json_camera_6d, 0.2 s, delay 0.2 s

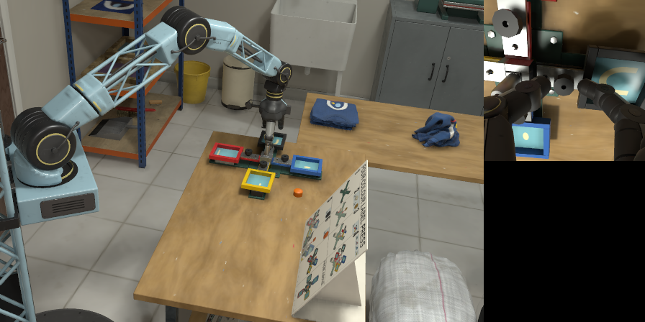R 104 -75 2142, -7 87 49, 15 -47 87, 33, tips 0 -29 176, 30 120 161, 0 27 178, -30 121 161. Base. Camera 1117, 7 -85 -52
{"arm": {"position": [0.104, -0.075, 2.142], "rotation": [-0.986, -0.133, 0.097, 0.149, -0.473, 0.869], "gripper": 0.033, "thumb": [0.000, -0.029, 0.176], "index": [0.030, 0.120, 0.161], "middle": [0.000, 0.027, 0.178], "ring": [-0.030, 0.121, 0.161]}, "base": [0.000, 0.000, 0.000]}

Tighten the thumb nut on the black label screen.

{"arm": {"position": [0.104, -0.072, 2.144], "rotation": [-0.805, 0.257, -0.534, -0.591, -0.417, 0.690], "gripper": 0.033, "thumb": [0.000, -0.029, 0.175], "index": [0.030, 0.124, 0.157], "middle": [0.000, 0.027, 0.178], "ring": [-0.030, 0.124, 0.158]}, "base": [0.000, 0.000, 0.000]}
